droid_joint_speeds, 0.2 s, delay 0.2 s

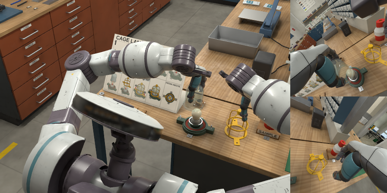R joints 151 58 -99 120 -109 99 -86, 698 -283 169, 0 -1 -100, 80 -60 0, 46, tips 22 25 153, 34 91 155, 9 91 154. L joints 133 28 -74 112 66 -101 77, 702 -39 196, 0 1 -100, -100 1 0, 68, tips 22 -14 153, 34 -102 155, 9 -103 154. Torso joints 299. Base. Camera -391 -361 1021, 71 36 -60, 45 -89 -1

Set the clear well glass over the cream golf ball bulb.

[0.07, 0.01, -0.11, 0.00, 0.02, -0.06, 0.01, 0.61, 0.000, 0.000, 0.000, 0.000, 0.000, 0.000, 0.000, 0.000, 0.000, -0.11, 0.00, -0.08, 0.06, -0.12, 0.06, 0.07, 0.55, 0.000, 0.000, 0.000, 0.000, 0.000, 0.000, 0.000, 0.000, 0.000, 0.005, 0.000, 0.000, 0.00]
